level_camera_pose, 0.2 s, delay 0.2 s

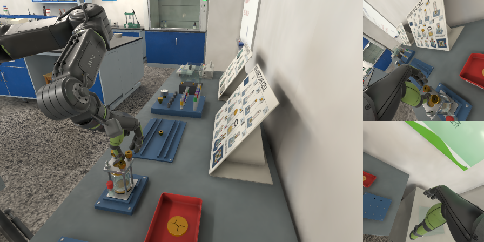R -297 44 41, 0 100 0, 90 0 -44, 96, tips 15 -12 123, 21 106 124, 4 106 125, -13 107 122, -28 104 102. L -134 330 440, -3 99 13, -59 8 -80, 26, tips 15 -26 125, 24 -67 126, 6 -67 125, -10 -40 66, -21 -39 59. Base. Camera 467, 1 48 88, 100 -1 0
R426511260500600500590500456096t500500500i500500500m500500500r500500500l500500500 L466583360497599513441508420026t500500500i500500500m500500500r500500500l500500500 B500500500

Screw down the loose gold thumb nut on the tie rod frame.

L467583360490599510492509401014t500494500i500507500m500504500l499500500
